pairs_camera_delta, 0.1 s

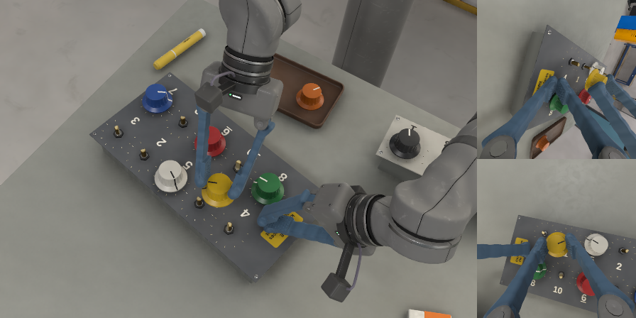R -26 30 795, -21 85 48, -93 -32 17, 33. L 47 88 824, -66 7 75, -60 -65 -46, 0. Camera 815, 3 -51 -86

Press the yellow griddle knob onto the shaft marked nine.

R: position x=-19 y=-38 z=+23 rotation rx=-0.9 ry=+15.5 rz=+25.8 grip=-33 | L: position x=+0 y=+8 z=+15 rotation rx=-0.2 ry=+0.5 rz=-0.4
